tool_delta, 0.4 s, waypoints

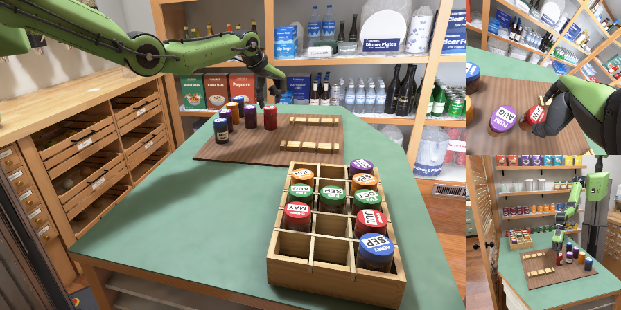R 100 289 922, 0 100 0, 81 0 58, 35, tips 15 12 124, 15 81 125, 7 43 75, -10 41 66. Base. Camera 1293, -4 46 89, 100 8 0

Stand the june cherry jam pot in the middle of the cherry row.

R500499529500500500500t500500500i499500500m500500500r500500500 B500500500
